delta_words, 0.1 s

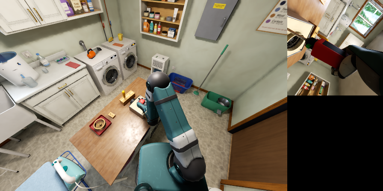R -3 677 513, 22 16 96, -97 -7 23, 0, tips 12 40 118, 24 48 111, 5 39 97. Base. Camera 955, 0 78 63, 100 0 0

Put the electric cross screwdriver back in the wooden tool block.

R down 3 near 1 tipaway 0t509530487i496493496m499489487 B500500500
